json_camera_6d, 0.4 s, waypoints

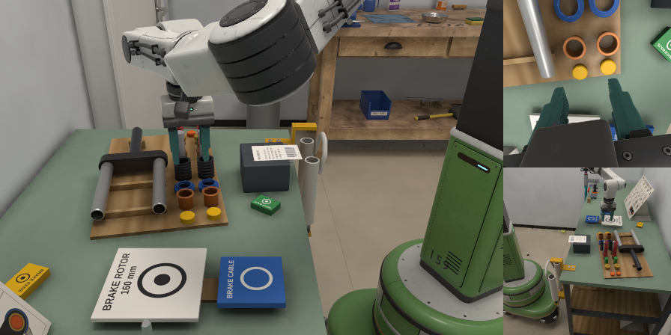R -123 -26 867, 0 87 49, 97 -12 21, 48. Base. Camera 558, 0 -87 -49
{"arm": {"position": [-0.123, -0.026, 0.867], "rotation": [-0.242, -0.479, 0.844, 0.970, -0.116, 0.213], "gripper": 0.048}, "base": [0.000, 0.000, 0.000]}

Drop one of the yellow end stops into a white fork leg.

{"arm": {"position": [-0.126, 0.062, 0.880], "rotation": [-0.371, -0.460, 0.807, 0.928, -0.183, 0.323], "gripper": 0.043}, "base": [0.000, 0.000, 0.000]}
